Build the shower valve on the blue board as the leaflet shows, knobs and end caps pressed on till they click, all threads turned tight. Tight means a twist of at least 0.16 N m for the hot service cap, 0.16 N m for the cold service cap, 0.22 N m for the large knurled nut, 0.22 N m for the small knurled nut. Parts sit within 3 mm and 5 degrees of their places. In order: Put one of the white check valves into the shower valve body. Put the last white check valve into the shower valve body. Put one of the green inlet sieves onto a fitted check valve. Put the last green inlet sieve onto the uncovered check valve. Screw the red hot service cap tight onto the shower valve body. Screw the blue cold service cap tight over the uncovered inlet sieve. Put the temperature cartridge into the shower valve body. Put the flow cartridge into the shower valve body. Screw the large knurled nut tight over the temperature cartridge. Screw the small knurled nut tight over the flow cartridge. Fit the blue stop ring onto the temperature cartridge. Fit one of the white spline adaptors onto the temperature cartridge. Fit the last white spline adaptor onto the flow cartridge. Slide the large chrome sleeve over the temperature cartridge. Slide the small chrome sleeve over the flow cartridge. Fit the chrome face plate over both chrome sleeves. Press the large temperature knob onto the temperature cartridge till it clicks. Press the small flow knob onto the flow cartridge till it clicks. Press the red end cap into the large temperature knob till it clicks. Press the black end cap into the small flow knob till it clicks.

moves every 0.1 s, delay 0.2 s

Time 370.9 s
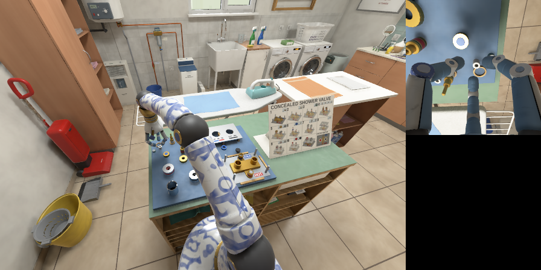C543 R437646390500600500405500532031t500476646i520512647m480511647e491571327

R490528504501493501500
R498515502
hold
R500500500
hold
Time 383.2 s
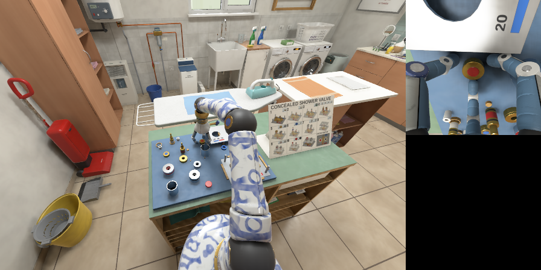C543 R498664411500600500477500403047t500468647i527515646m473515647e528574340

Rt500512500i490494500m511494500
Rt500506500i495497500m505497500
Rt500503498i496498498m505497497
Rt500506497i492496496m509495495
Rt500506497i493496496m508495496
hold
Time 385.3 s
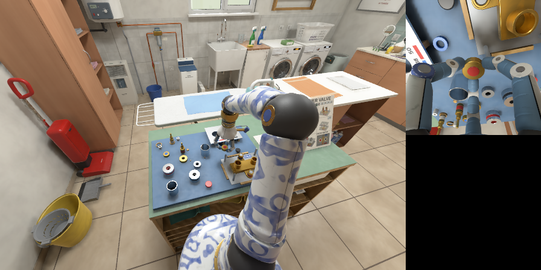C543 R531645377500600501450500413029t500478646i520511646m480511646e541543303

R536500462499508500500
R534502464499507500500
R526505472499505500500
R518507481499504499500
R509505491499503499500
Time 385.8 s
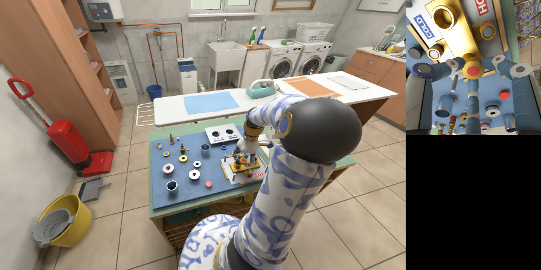C543 R548645358499600501439500421029t500478646i519511646m480511646e540538290

Rt500507497i493495497m508495497
Rt500506497i494495497m507496497
Rt500505498i495496498m506496498
R501501500m506496497
R506510499500500499500
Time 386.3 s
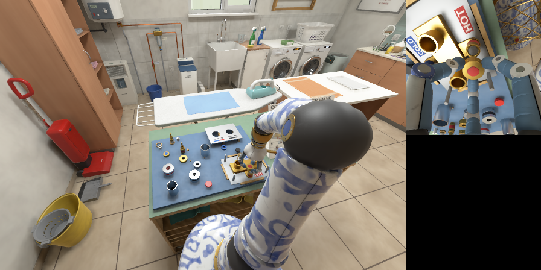C543 R553647353500600500436500424029t500477646i520511646m480511646e540537288

R511517498501500499500
R508514499t500506498i493496497m507496497
R502507499t500507497i492495496
Ri493496497
R500500500t500506498i494496498m506496498
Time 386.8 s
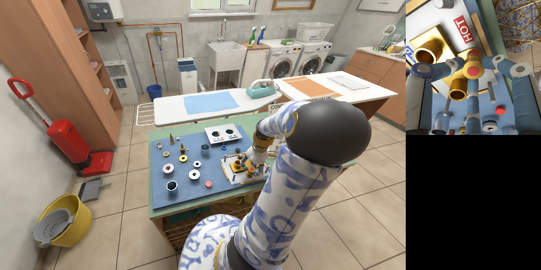C543 R556653353501600500436501424030t500477646i520511646m480511646e543538291

hold
hold
R500500500
R500502500501500499500
R499504500
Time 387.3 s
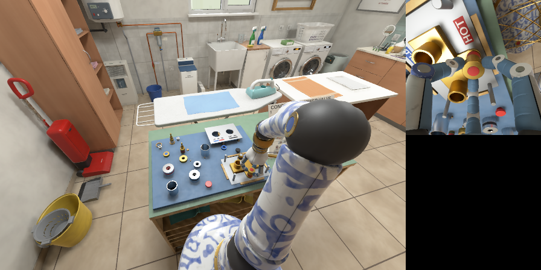C543 R557653353501600501436501424030t500477646i520511646m480511646e543538291

R499504500
R500504501
R500500500i492495497m506495497
Rt500507497i491495496m507495497
hold
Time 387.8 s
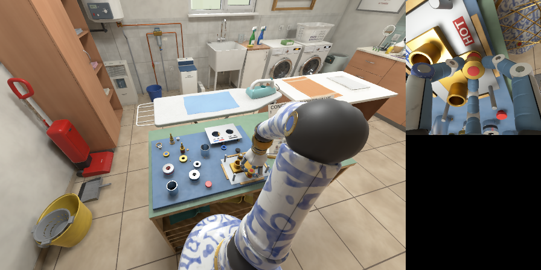C543 R556655353502600501436502424029t500477646i521511646m481511646e543539292

hold
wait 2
R500499501500524500500
R500499501501549501500t500510496i489494494m509494495
R500499500501558501500i488494494m509493495
R500499500500559501500
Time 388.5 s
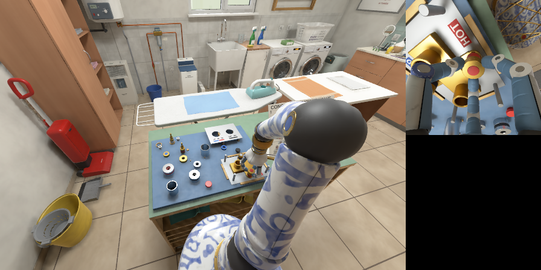C543 R556655353502600501418502442029t500477646i521510646m481511646e543538292

R499499500500558501500
R499499500500558500500
R499499500500559500500
R500499500500558501500
R500498500500557501500
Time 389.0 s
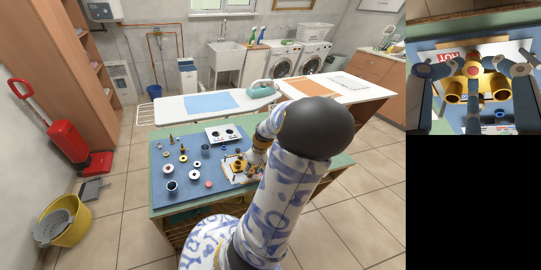C543 R556655353501600500413501549029t500477646i520510645m481510646e540538293

R499498500500558500500
R499499500500557499500
R499499500500557500500
R499498500500558500500
R500498500500558500500
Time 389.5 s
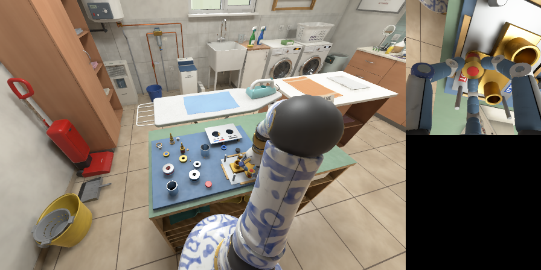C543 R557655353500600500505500600029t500477646i519510645m480511646e537538294

R500499500500558500500i490494496m511492495
R499499500500559499500
R499498500500558499500
R499499500501558500500
R499499500501558500500
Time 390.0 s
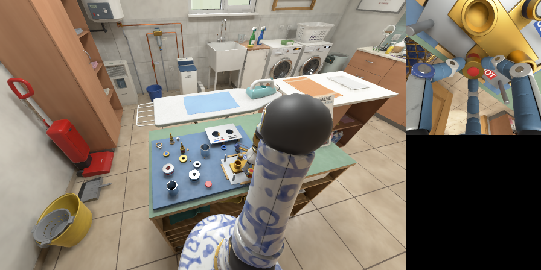C543 R557655353500600499592500538029t500478646i519511646m480511646e534539296

R499499500500557499500
R499499500500557499500i489493494m511491494
R499499500500558500500t500507497i492494496m508493496
R499499500500558500500t500502499i497498499m503497499
R499499500500550500500t500499500i500501500m499500500
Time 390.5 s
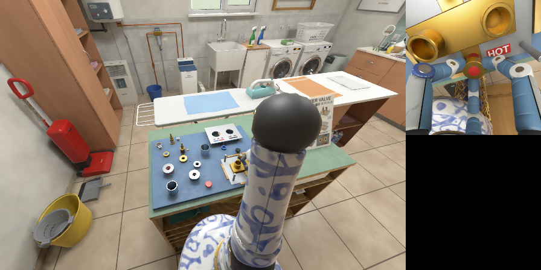C543 R557655353500600500575500434029t500478646i520511646m480512646e531539297

R499499500500509500500t500498500i500501500m498500500
R500499500500465500500t500498500i500501500m497501500
R500500500500445500500t500497500i501500499m497501500
R500500500500441500500i501500499
R500500500500442500500
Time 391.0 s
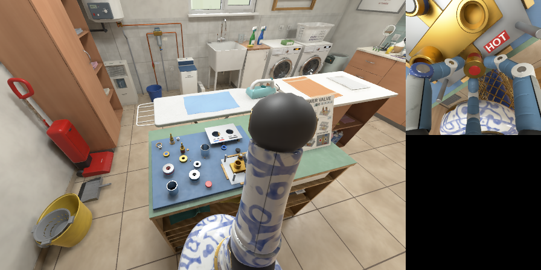C543 R557655353500600500564500423034t500476646i522513647m478513646e530539297

R500500499500442501500t500499500i501501500
R500499499500442501500t500499500m499501500
R500499500500442500500
R500500500500443500500t500499500i501501500
R501500500500442500500
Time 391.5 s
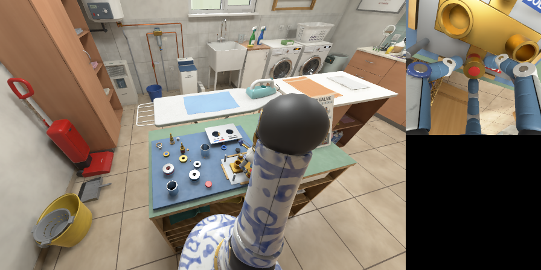C543 R556655353500600500597500525038t500473646i523513646m476514646e533538296

R501500500500443500500
R500500500499442500500
R500500500499443500500
R500500500500443501500e509500498
R500500500500442501500
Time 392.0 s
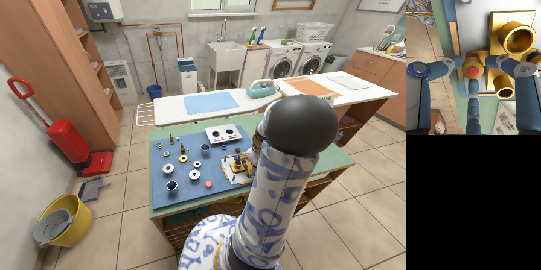C543 R556655353501600500508500600040t500473646i524514646m476514646e536538295

R501500500500442500500
R500500500500442500500
R500500500499443500500
R500500500499443500500
R500500500500442500500
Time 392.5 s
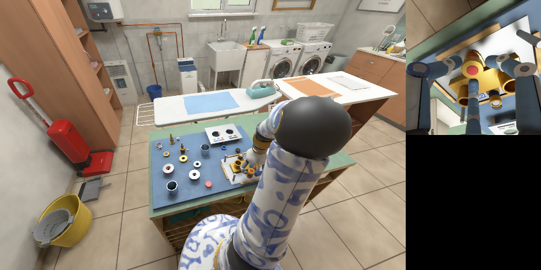C543 R557655353500600500420500560040t500473646i524514646m476514646e539538294

R500499500500442500500
R500499500500442501500t500501500i499499500m502499500
R500500500500442501500t500503500i497498500m504498500
R500500500500447500500
R500500500500467500500t500503501i497498501m504497500
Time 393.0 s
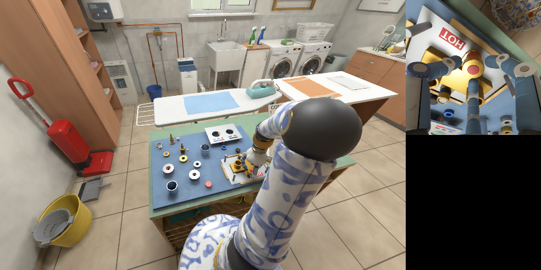C543 R556655353500600500411500454038t500473646i524514646m477514646e542539293

R500500500500489500500t500503501i497498501m504497500
Rt500504500i501500500
Rt500502499i496498498m503498499
R500500500500504500500t500506497i491494495m508496496
R500500499500525500500t500507497i489493495m509495495
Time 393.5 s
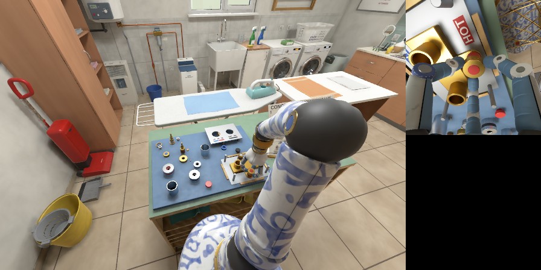C543 R556655353500600500437500423031t500477647i522513647m481511647e544539293

R500500499500547500500i490494496
R500500500500557500500t500507497
R500500500500558500500t500509496i489495495m510494495
R500500499500557499500t500510496i488494495m511493495
R500500499500558499500i487493495
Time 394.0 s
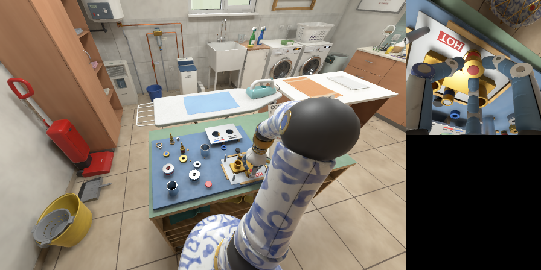C543 R556655353500600500401500483029t500477646i520511646m482511646e542539293

R500499499500558500500m512493494
R500499499500558500500i488493495
R499500499500559500500t500510496
R499500499500559500500
R499500499500558500500
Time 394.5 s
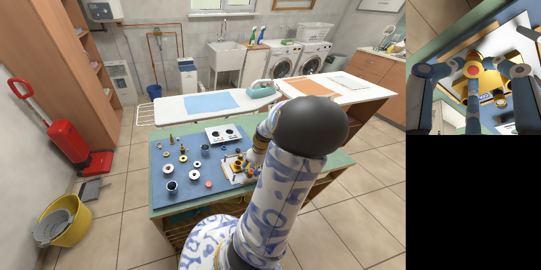C543 R557655353500600500442500581028t500477646i519512646m481510646e539539294

R499500500500558500500
R499500500500558500500
R499500500500559500500
R498500500500558500500
R498500500500558499500
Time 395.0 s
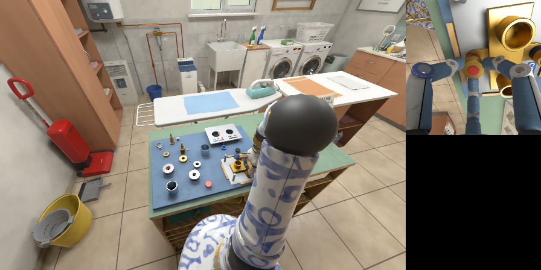C543 R557656353500600500558500581029t500477646i519512646m481510646e535539296

R499500500500558499500
R499500500500558500500
R499500501500558500500i489491494e498500500
R499500501500557500500
R499499500500558500500
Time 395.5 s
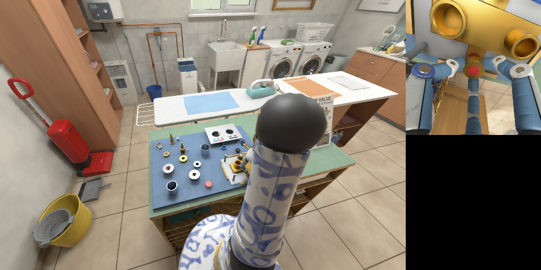C543 R557656352500600500600500494028t500478646i519512646m481511646e533539296

R499500501500558499500t500507497i491494496m510494495
R499500501500558499500t500502499i496498499m503498499
R499499501500550500500t500499500i499500500m499500500
R500500500500509500500t500499500i500501500m498500500
R500500500500464500500t500498500i501501499m498500500
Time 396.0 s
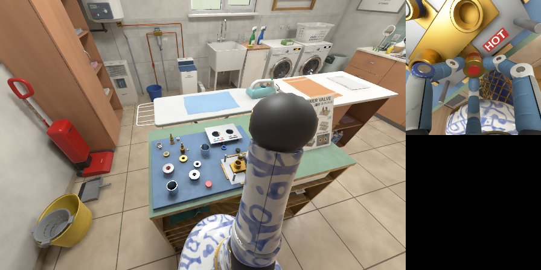C543 R557655352500600500540500408030t500477646i521512647m482512646e530539297

R500500500500446500500t500497500m498501500
R500500500500442500500t500497500i502500500m498502500
R500500500500441500500t500498500i502500500m498501500
R500500500500442501500m498501500
R500499500500442501500
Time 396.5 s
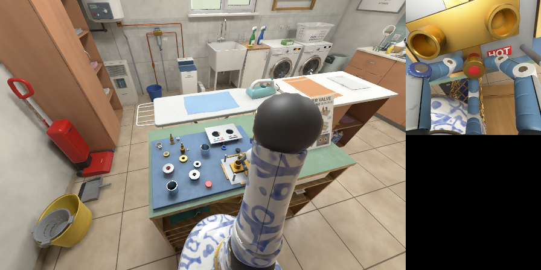C543 R556656352500600500591500459036t500474646i522514646m478513646e531539297

R500499500500442500500t500499500
R500500500500442500500m499500500
R500500500500442501500
R501500500500443501500
R500500500500442500500
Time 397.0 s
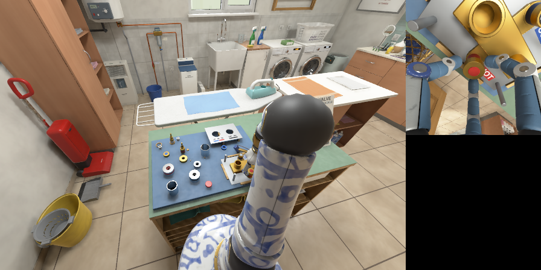C543 R556655352500600500577500564039t500473646i524514646m477514646e534538295

R500500500500442500500
R500500500500441500500
R500500500500441500500
R500500500499442500500
R500500500499442500500
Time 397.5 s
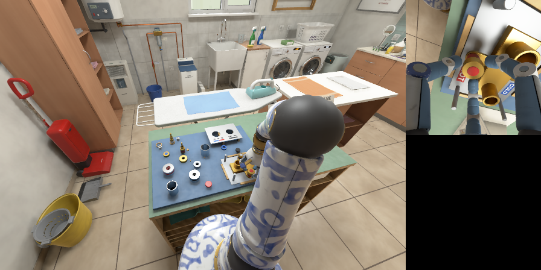C543 R557656352500600501475499597039t500472646i524514646m476513646e537538294

R500500500500443500500
R500500500500442500500
R500499500500443500500
R500500500500442501500e509500497
R500500500500443500500t500502500i498499500m502499500
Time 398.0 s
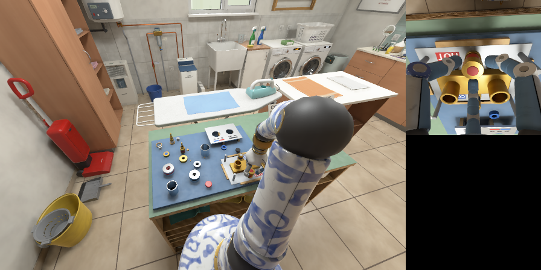C543 R556656353500600500402500520039t500472646i524514646m476513646e540539294

R501500500500443500500t500504500i496498500m504498500
R500500500500446500500m504498500
R500499500500467500500t500504500i496498500m504498500
R500499500500489500500t500504500i499499500m504498500
R500500500t500501500i498498499m503499499
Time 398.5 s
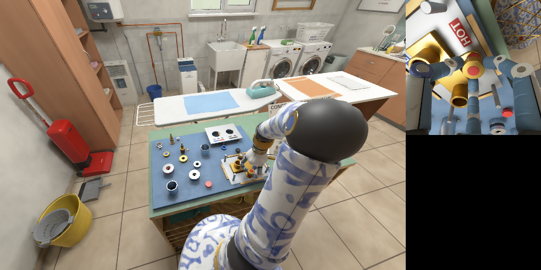C543 R557656353500600500433500426032t500476646i521513646m479512647e544539293

Rt500504498i493495497m508496496
R500500500500504500500t500508496i488492494m512494494
R500500500500525500500t500509496i488492494m513493494
R500500500500547500500i488493494
R500500500500556500500t500510496i486493493m513492493
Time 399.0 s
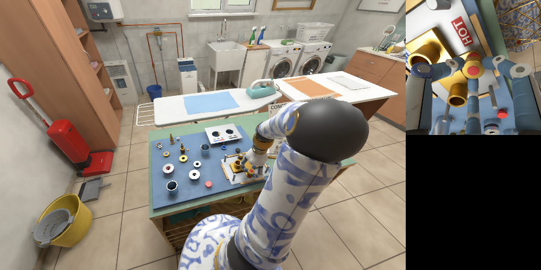C543 R557656353500600500430500429029t500477646i520511646m481511646e544539292

R500500500500558500500t500511495i484492492m515491492
R500500500500557500500t500513494i482491491m516490491
R499499499500558500500m517490491
R499499499500558500500
R499500500499557500500
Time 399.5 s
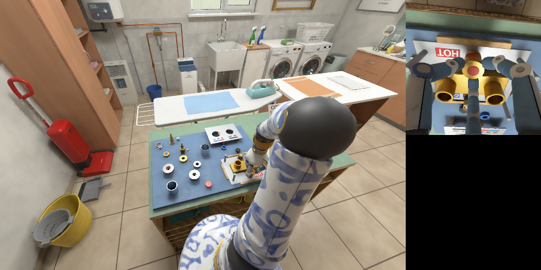C543 R557656353500600500404500528028t500478646i519511646m481511646e541539294

R499500499499558500500
R499499499500558499500
R499499499500559499500
R499500499500557500500
R499500500500558500500
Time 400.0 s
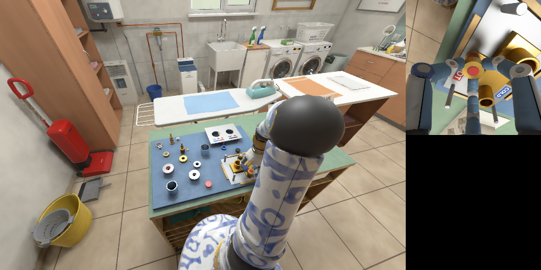C543 R557656352500600500483500599028t500478646i519511646m481511646e538539295

R499499500500557500500
R499499500500557500500
R499500500500558500500
R498499500500558500500
R498499500500558499500
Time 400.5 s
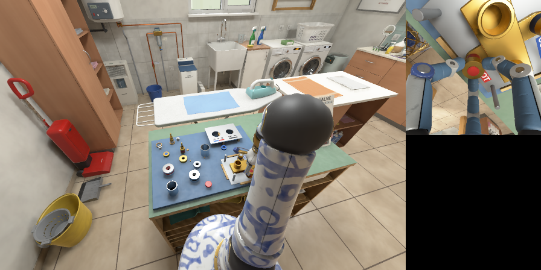C543 R557656353500600500582500558028t500478645i519512646m481511646e535539296

R499500500500558499500
R499499500500557500500
R499499500500557500500
R499500500500558500500t500509496i486492493m514492493
R498500500500558500500t500503499i495497498m505497498e496500501
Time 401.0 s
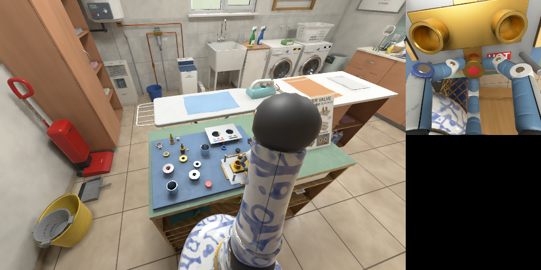C543 R557656352500600500588500452028t500478645i519512646m481511646e531539297

R499499500500550500500t500499500i500501500m499500500
R499499500500508500500t500499500i500501500m498500500
R499500500500464500500t500498500i501501500m498500500
R500500500500445500500t500498500m498501500
R500500500500442500500
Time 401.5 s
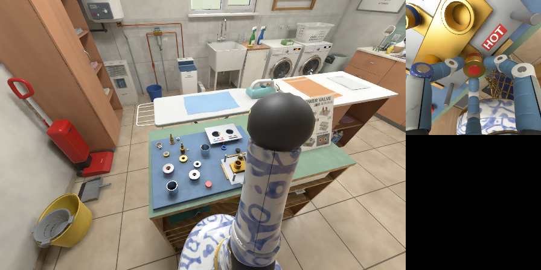C543 R556656352500600500546500411032t500477646i521514646m480512646e529539298

R500500500500442500500i500499499
R500500500500442500500
R500500500500443501500
R500499500500442501500
R501499500500442500500
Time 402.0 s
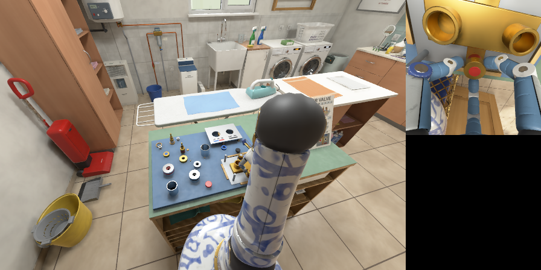C543 R556656352500600500600500502035t500475646i522513646m478513646e533539297

R501500500500442500500
R500500500500442501500m499500500
R500500500500442501500i501501501
R500500500500442500500t500499500m499501500
R500500500500441500500m499501500
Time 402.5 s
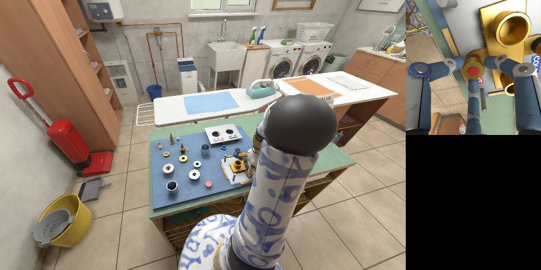C543 R556656352500600500542500591035t500475646i522513646m478513646e536539295

R500500500500442500500t500498501i501500500
R500500500500442500500i501500500m499500500
R500500500499442500500
R500500500499443501500t500499500
R500500500500443501500
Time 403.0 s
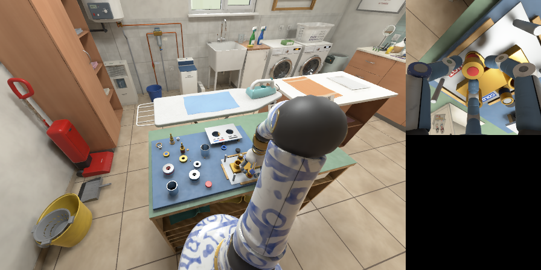C543 R557656352500600500436500576039t500473646i523514646m476514646e538539294

R500499500500442500500
R500499500500442500500e509501496
R500500500500442500500t500502500i498499500m502499500
R500500500500442501500t500505500i496497500m504498500
R499500500500447501500
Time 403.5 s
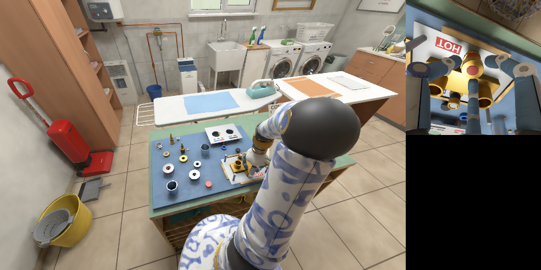C543 R557656352500600500403500475039t500472646i524514646m476514646e542539293

R500500500500466500500t500505500i496497500m504498500
Rt500501500i499499500m501499500
Rt500506497i492495496m507496496
Rt500512495i485491492m514492493
R500500500500504500500t500517492i479487488m520489489
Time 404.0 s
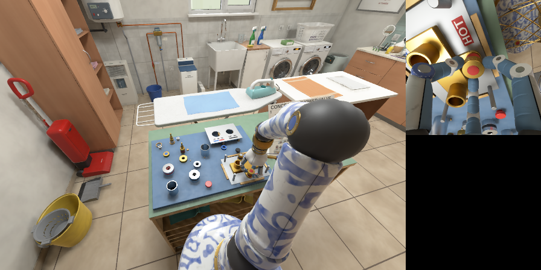C543 R556656353500600500436500423032t500476647i521512647m480512647e545539293

R500500500500521500500t500513494i484490491m515491492
R500500500500539500500t500513494
R500499500500547500500t500514494i482490491m516489492
R500499500500549500500t500516493i480489489m518488490
R500500500500549499500t500518491i478488487m521487488
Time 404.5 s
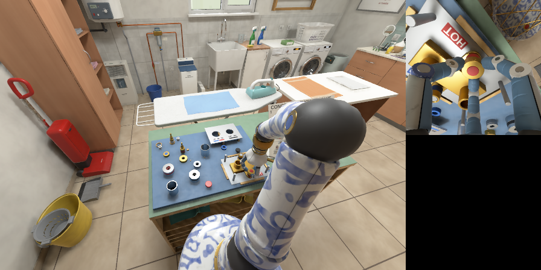C543 R556656352500600500411500455028t500477646i519510646m482511645e544539293

R500499500500548499500t500519491i477487487m522486487
R500499500500548500500
R500499500500548500500
R500499500500548500500
R500499499500549500500
